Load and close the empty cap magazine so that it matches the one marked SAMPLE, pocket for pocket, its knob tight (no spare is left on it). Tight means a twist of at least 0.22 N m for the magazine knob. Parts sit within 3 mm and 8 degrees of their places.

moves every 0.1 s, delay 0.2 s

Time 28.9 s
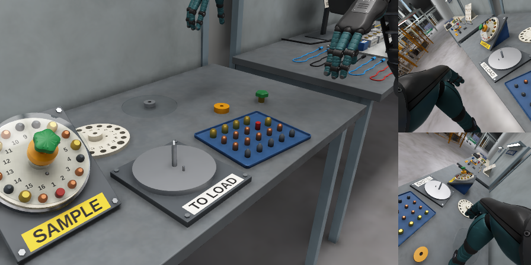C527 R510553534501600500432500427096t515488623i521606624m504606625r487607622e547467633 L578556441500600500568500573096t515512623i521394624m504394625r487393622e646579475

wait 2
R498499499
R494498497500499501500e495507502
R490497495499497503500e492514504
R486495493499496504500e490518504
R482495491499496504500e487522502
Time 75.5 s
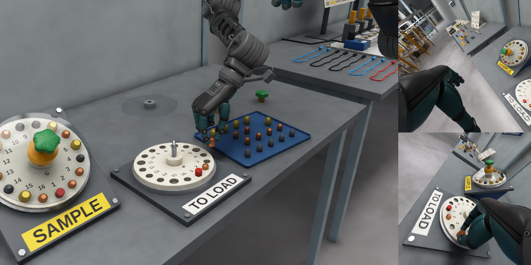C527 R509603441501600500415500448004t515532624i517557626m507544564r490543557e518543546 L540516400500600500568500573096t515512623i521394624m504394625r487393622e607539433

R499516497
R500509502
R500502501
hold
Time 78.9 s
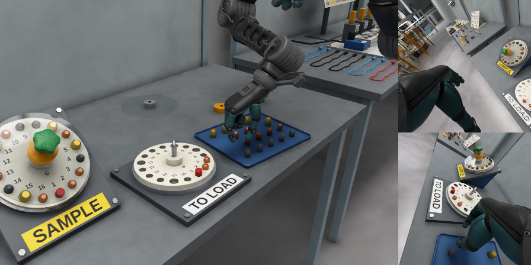C527 R530607453501600500404501473014t515526624i515568625m507543574r490540566e532549549 L540516400500600500568500573096t515512623i521394624m504394625r487393622e607539433

R502508501
hold
hold
hold
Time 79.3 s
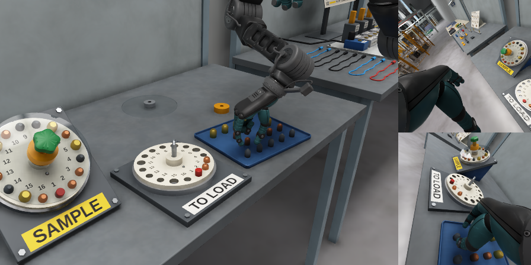C527 R535611456501600500402500480014t515526624i515568625m507543574r490540566e536550550 L540516400500600500568500573096t515512623i521394624m504394625r487393622e607539433

R499508501
R498515501
R499517501
R500513500
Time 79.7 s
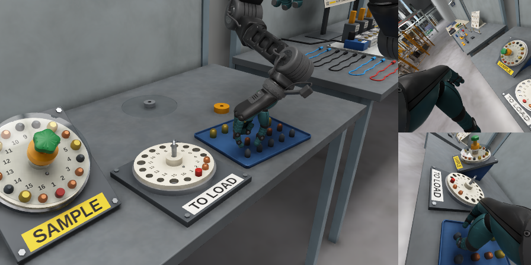C527 R535614456501600500402501480014t515526624i515568625m507543574r490540566e536550550 L540516400500600500568500573096t515512623i521394624m504394625r487393622e607539433

R500507500
R500502500
hold
hold
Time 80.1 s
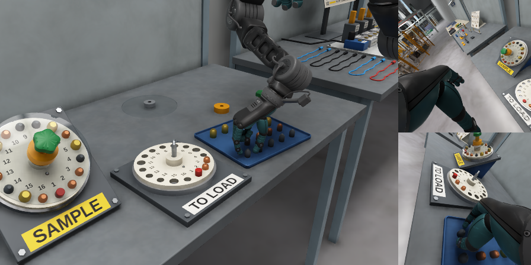C527 R534618456501600500402501480014t515526624i515568625m507543574r490540566e537550549 L540516400500600500568500573096t515512623i521394624m504394625r487393622e607539433

Rt499505500i500495500
hold
Rt500505500i500495500
Rt500504500i500495500
Rt500504500i500495500
Rt500504500i501495500
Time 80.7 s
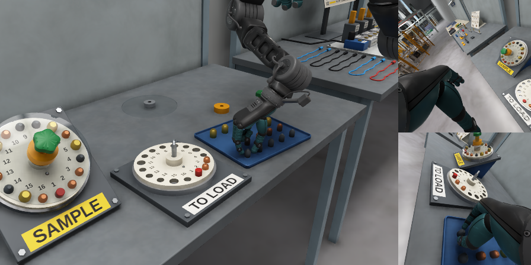C527 R534618456501600500402501480007t515531624i515563625m507543574r490540566e537550549 L540516400500600500568500573096t515512623i521394624m504394625r487393622e607539433

Rt500502499i500497499
Rt501506498i501493498m500500498r500500499
Rt501511496i502490496m500500497r500500497
Ri502490496m500500497
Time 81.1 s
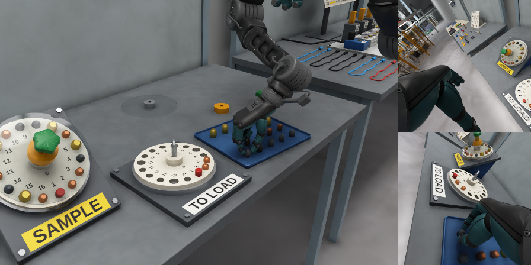C527 R534618456501600500402501480004t515533625i515560626m507543574r490540566e537550549 L540516400500600500568500573096t515512623i521394624m504394625r487393622e607539433

R499493500t501512496i502489496m500500497r500500497
R499480499500499500500t501511497m500500497r500500497
R492472496500494500500m500500497e486496503
R480473491500487500500m500500497r500501497e474492503
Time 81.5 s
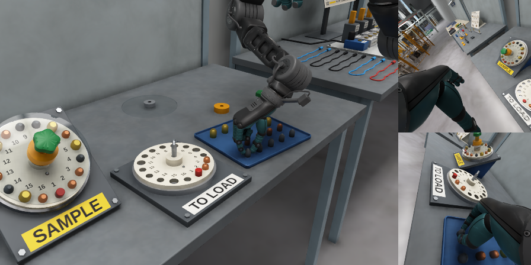C527 R534617456501600500402501480003t515534624i516560625m507543571r490540563e537550549 L540516400500600500568500573096t515512623i521394624m504394625r487393622e607539433

R469479487500483500500e468489503
R465485484500481500500m500500497r500501497e467488502
R465489483500481500500e467487501
R464490484500481500500m500500497r500501498
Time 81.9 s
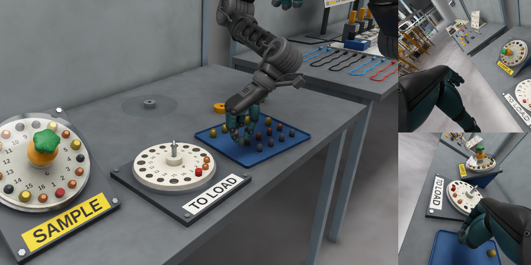C527 R527607453500600500406500465003t515534624i516560625m507544567r490541559e528547551 L539516400500600500568500573096t515512623i521394624m504394625r487393622e607539433

R464493484500481500500
R465499485500481500500
R474507488499485500500t502511497m500501499r500501499
R486515494499491500500
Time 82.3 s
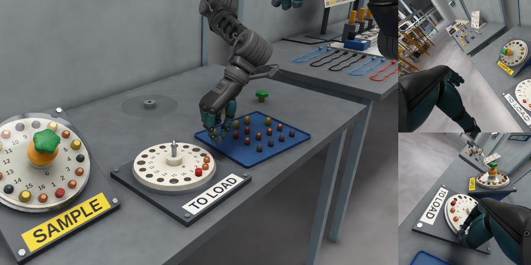C527 R512603446500600500420500440003t515534624i516560625m507544564r490542557e515541551 L540516400500600500568500573096t515512623i521394624m504394625r487393622e607539433

R497516499500496499500
R501509500
hold
hold
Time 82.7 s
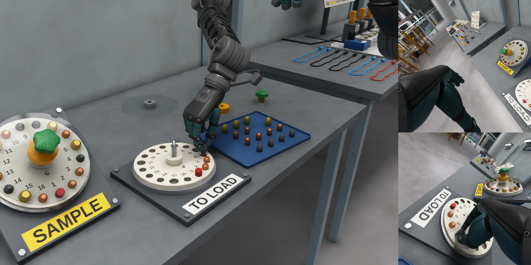C527 R505608443501600500430500428003t515534624i516560625m507545563r490543556e511539550 L540516400500600500568500573096t515512623i521394624m504394625r487393622e607539433

hold
R500501501
R499502502
R499504502
R499505500
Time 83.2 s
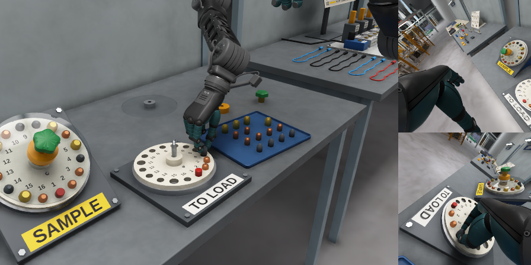C527 R505608443501600500430501428003t515534624i516560625m507545563r490543556e511539550 L540516400500600500568500573096t515512623i521394624m504394625r487393622e607539433

R500504499
R500503500
hold
hold
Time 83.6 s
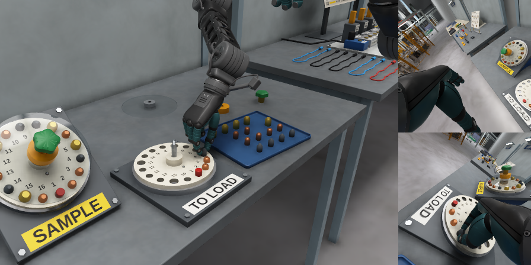C527 R505610443501600500430501428003t516534624i516560625m507545563r490543556e511539550 L540516400500600500568500573096t515512623i521394624m504394625r487393622e607539433

hold
R500500500t501506499i501494499
Rt500501500i500499500
Rt500498500i500502500
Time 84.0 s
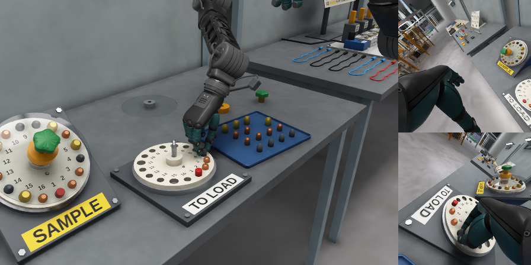C527 R505610444501600500430501428003t516534624i516560625m507545563r490543556e512539550 L540516400500600500568500573096t515512623i521394624m504394625r487393622e607539433

Rt500496499i500504499
Rt500492500i500508500m500500502r500499502
Rt500492500i499507500m500499505r500499505
Rt500495500m500500506r500499505
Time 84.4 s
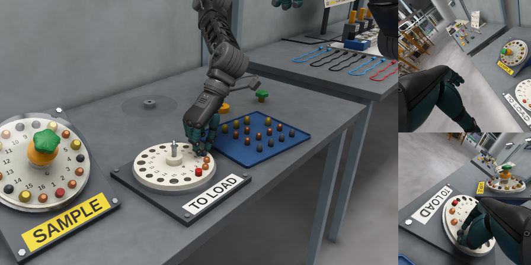C527 R505610444501600500430501428008t516531624i516563625m507545563r490543556e512539550 L540516400500600500568500573096t515512623i521394624m504394625r487393622e607539433

Rm499500506r500499505
Rm499500506r500499505
Rm500499504r500499504
R501494502m500500502r500499503
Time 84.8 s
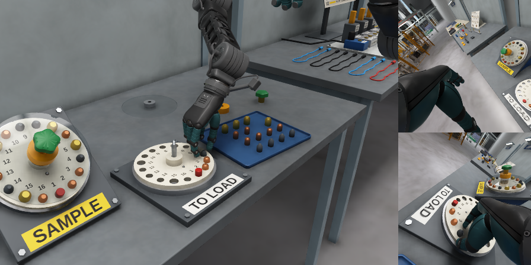C527 R505610444501600500430501428017t515524624i515569625m506544570r490542562e512539550 L540516400500600500568500573096t515512623i521394624m504394625r487393622e607539433

R501483505500499500500m500500502
R503480515500495500500m500500501e488488518
R506487532500489500500e484480533
R509496545500484500500e483475543
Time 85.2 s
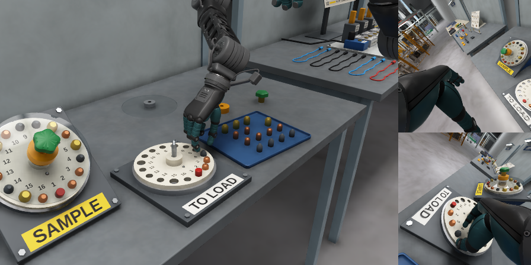C527 R505606445501600500431500427017t515524624i515569625m506543574r490540566e511538551 L540516400500600500568500573096t515512623i521394624m504394625r487393622e607539433

R510501549500483500500e484471545
R509503548500482500500
R509503547500482500500
R509504544500484499500
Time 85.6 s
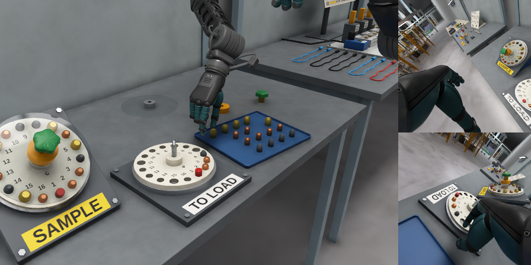C527 R509604463500600500449500414017t515524624i515569625m506543574r490540566e504529568 L540516400500600500568500573096t515512623i521394624m504394625r487393622e607539433

R508506539500486499500
R506510528500489500500
R503515516500494500500
R501514506500497500500
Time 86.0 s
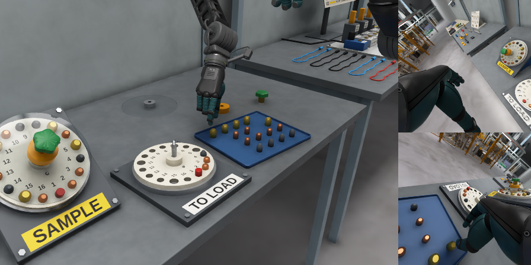C527 R512606481500600499470500405017t515524624i515569625m506543574r490540566e500515581 L540516400500600500568500573096t515512623i521394624m504394625r487393622e607539433

hold
R500501500501500500500
hold
hold
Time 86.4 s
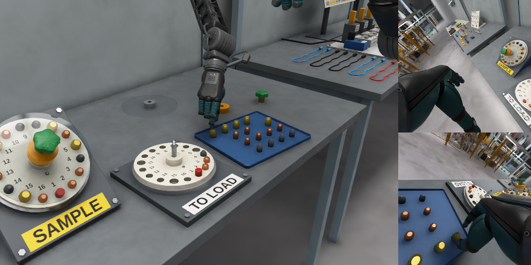C527 R513610483500600499474499404017t515524624i515569625m506543574r490540566e500515583 L540516400500600500568500573096t515512623i521394624m504394625r487393622e607539433

R500509500
R499517499
R500518499
R500513500
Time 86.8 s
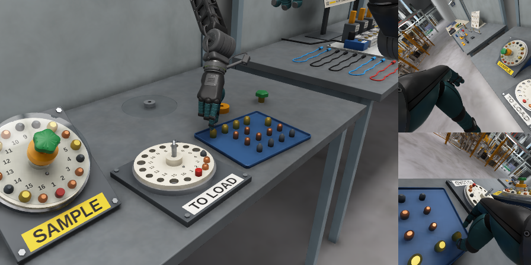C527 R513613483500600500473500404017t515524624i515569625m506543574r490540566e501515582 L539516400500600500568500573096t515512623i521394624m504394625r487393622e607539433

hold
R499502500
hold
hold
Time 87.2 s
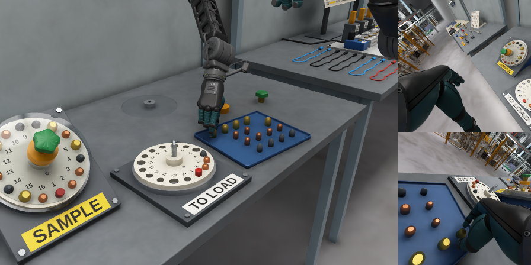C527 R513617483500600500473500404017t515524624i515569625m506543574r490540566e503519581 L540516400500600500568500573096t515512623i521394624m504394625r487393622e607539433

Rt500504500i500495500
hold
Ri500495500
Rt499503500i500495500
Rt499503500i500495500
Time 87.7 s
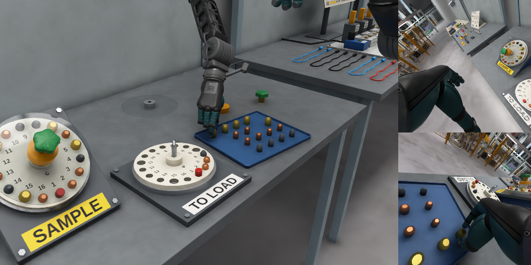C527 R513617483500600500473500404012t515527624i515566625m506543574r490540566e503519581 L540516400500600500568500573096t515512623i521394624m504394625r487393622e607539433

Rt500503500i501495500
Rt500499500i500499500
Rt501503499i501495498
Rt501508498i501491497m500500497r500500497
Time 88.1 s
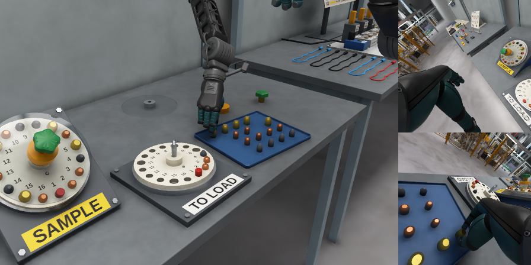C527 R513617483500600500473500404008t515529624i515562626m506543574r490540566e503519581 L540516400500600500568500573096t515512623i521394624m504394625r487393622e607539433

Rt501512497i501489496
R500498500m500500497r500500497
R500487499m500500497r500500497
R499476496500502500500m500500497
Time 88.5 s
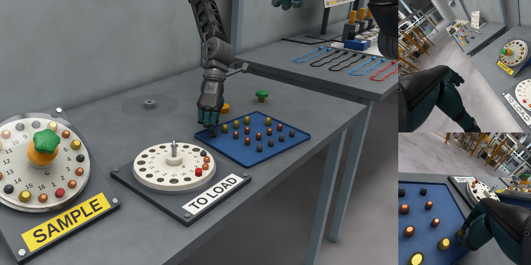C527 R513617483500600500473500404007t515530624i516560625m506543572r490540563e503519581 L540516400500600500568500573096t515512623i521394624m504394625r487393622e607539433

R494472484500508500500m500500497r500500497
R489474470500514500500m500500497r500501497e497508486
R486480458500517500500
R484486454500517500500m500500497r500501498
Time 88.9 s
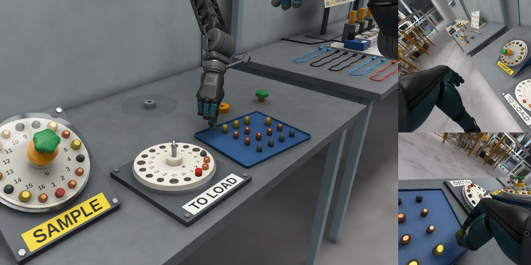C527 R512609481500600500469500405007t515530624i516560625m507544568r490540560e501517581 L539516400500600500568500573096t515512623i521394624m504394625r487393622e607539433

R485490455500517500500
R485491456500517500500m500500497r500501498
R486497461500516500500
R488504468500513501500
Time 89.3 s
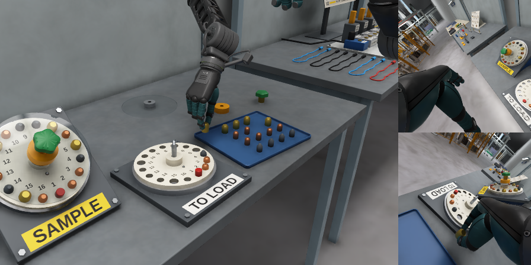C527 R505603463501600500447501415007t515530624i516560625m507544565r490542557e503526569 L540516400500600500568500573096t515512623i521394624m504394625r487393622e607539433

R493512482500509501500m500501499r500501500e508512479
R498516494
R500512501
R501505501499500500500
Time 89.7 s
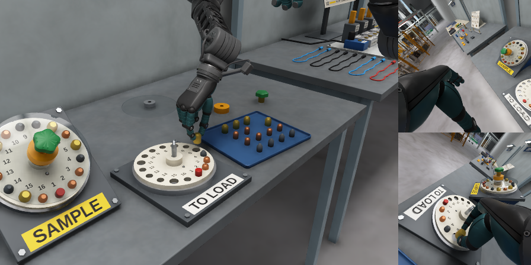C527 R501604449501600500431501427007t515530624i516560625m507544563r490543556e507535556 L540516399500600500568500573096t515512623i521394624m504394625r487393622e607539433

hold
hold
R499501500
R498502499
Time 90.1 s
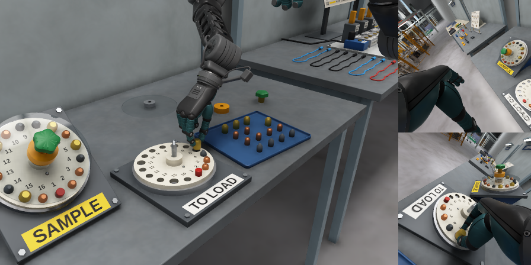C527 R501607449501600500431500428007t515530624i516560625m507545563r490543556e508535556 L540516400500600500568500573096t515512623i521394624m504394625r487393622e607539433

R498503499
R500504499
R500506500
R500507500
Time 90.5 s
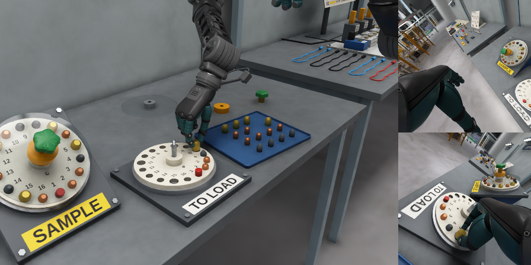C527 R500608449501600500431500428007t515530624i516560625m507545563r490543556e508536555 L540516400500600500568500573096t515512623i521394624m504394625r487393622e607539433

hold
R500501500
hold
hold
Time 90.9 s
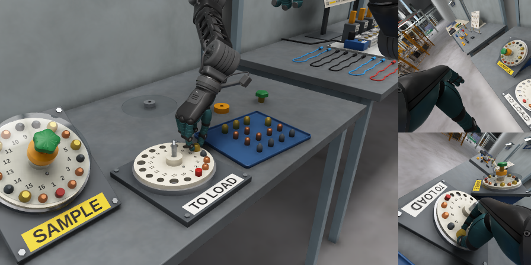C527 R500610449501600500431500428007t515530624i516560625m507545563r490543556e509536555 L540516400500600500568500573096t515512623i521394624m504394625r487393622e607539433

Rt501506499i501495499
Rt500499500i500499500
Rt500498500i500502500
Rt500496500i500504500
Rt500497500
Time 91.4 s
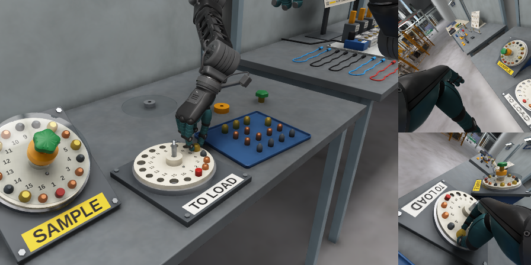C527 R500610449501600499431500428008t515529624i516561625m507545563r490543556e509536555 L540516400500600500568500573096t515512623i521394624m504394625r487393622e607539433

Ri499504500m500500501
Ri499503500m500500502r500498504
Ri499503500m500499504r500497506
R501494502i500502500m500499508r500497507
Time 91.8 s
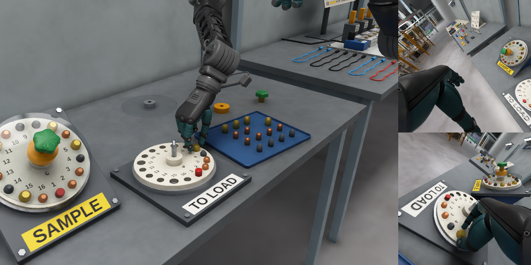C527 R500610449501600499431500428014t515526624i515565625m507545563r490543556e509536555 L540516400500600500568500573096t515512623i521394624m504394625r487393622e607539433

R504483504m500499505r500499505
R512480513500497500500r500500504
R523488526500491500500m499500502
R532498536501487500500e494484533
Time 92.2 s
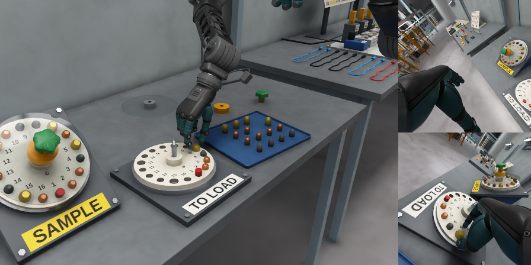C527 R501607450501600499431500428015t515525624i515568625m507543570r490540564e508535556 L540516400500600500568500573096t515512623i521394624m504394625r487393622e607539433

R535503540501486500500m500500502
R535504539500486500500m500500502
R535505539500486500500m500500502
R532505536500487499500m500500502
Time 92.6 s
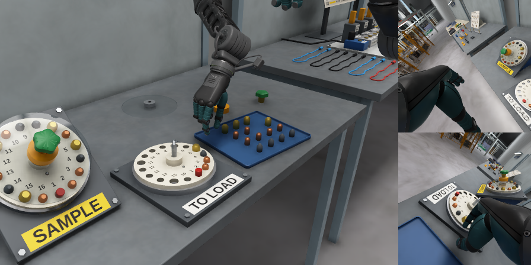C527 R512604463500600500443500418015t515525624i515568625m506543571r490540566e506530569 L540516400500600500568500573096t515512623i521394624m504394625r487393622e607539434

R528507531500488499500m500501502
R520510522500491500500
R512515513500495500500
R505514505
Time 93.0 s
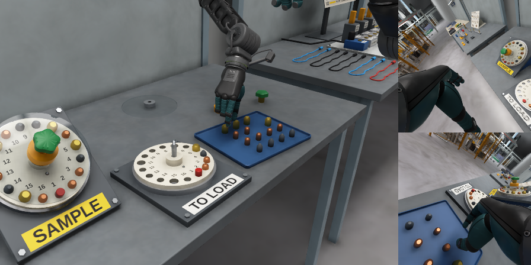C527 R526607478500600500460500409015t515525624i515568625m506543574r490540566e507523580 L540516400500600500568500573096t515512623i521394624m504394625r487393622e607539433

hold
hold
R499500500
hold
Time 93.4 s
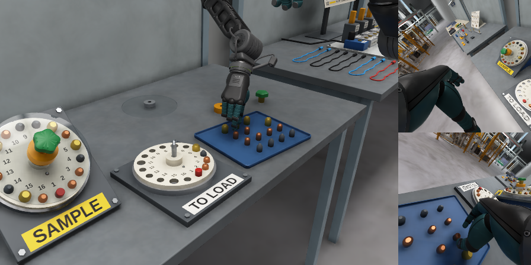C527 R529611481500600500464500407016t515525624i515568625m506544574r490540566e508524582 L540516400500600500568500573096t515512623i521394624m504394625r487393622e607539433

hold
R499509499e499502496
R499516499
R499517499
R500513500
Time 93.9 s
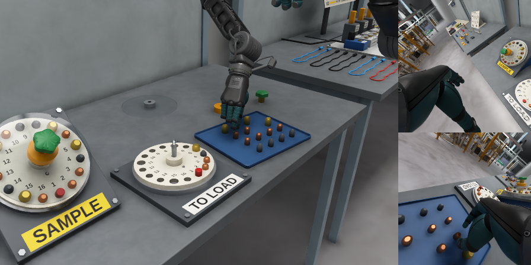C527 R529614481500600500464500407016t515525624i515568625m506544574r490540566e508524581 L540516400500600500568500573096t515512623i521394624m504394625r487393622e607539433

R500507501
R500502500500499500500
hold
hold
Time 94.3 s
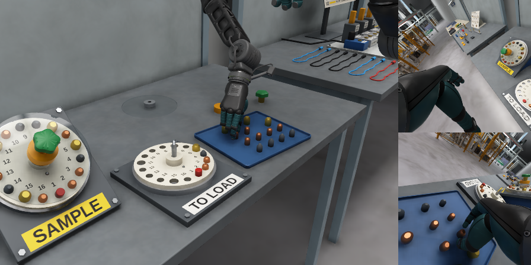C527 R529618481500600500464500407016t515525624i515568625m506544574r490540566e510526580 L540516400500600500568500573096t515512623i521394624m504394625r487393622e608539434

Rt500505500i500495500
hold
Rt500505500i500495500
Rt500504500i500495500
Rt500504500i500495500
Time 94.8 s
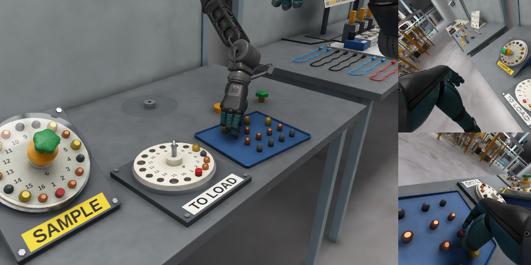C527 R529618481500600500464500407011t515528624i515565625m506544574r490540566e509526580 L540516400500600500568500573096t515512623i521394624m504394625r487393622e608539434

Rt500504500i501495500
Rt501500500i500499500
Rt501504498i501495498m500500499
Rt501509497i501491497m500500497r500500497
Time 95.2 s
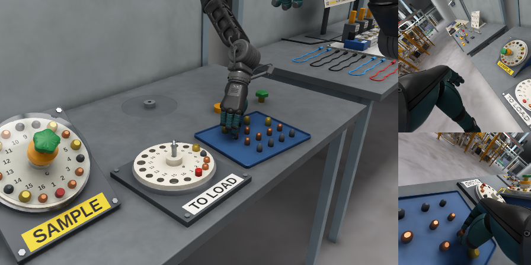C527 R529618481500600500464500407005t515532625i515560626m506544574r490540566e509526580 L540516400500600500568500573096t515512623i521394624m504394625r487393622e608539434

Rt501512496i502489496
R500498500m500500497r500500497
R500488500m500500497r500500497
R498477498500501500500m500500497
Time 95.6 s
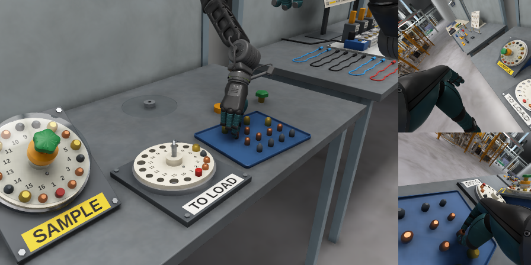C527 R529618481500600500464500407003t515533624i516559625m506544572r490540564e509526580 L540516400500600500568500573096t515512623i521394624m504394625r487393622e608539434

R487473490500505500500m500500497r500500497
R476476480500509500500
R467482472500511500500m500500497r500501497
R464487470500512500500
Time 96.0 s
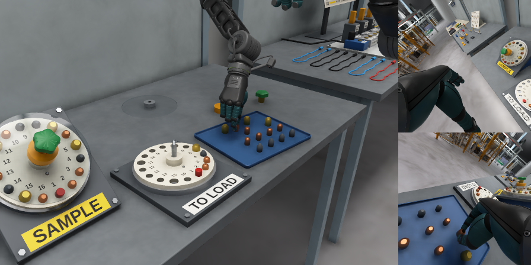C527 R527611480500600500462500408003t515533624i516559625m507544569r490540560e507523580 L540516400500600500568500573096t515512623i521394624m504394625r487393622e608539434

R462490469500512500500m500500497r500501498e493508477
R462491469500512500500e493508475
R462492469500511500500m500500497r500501499e495509475
R465494471500511500500e497510475
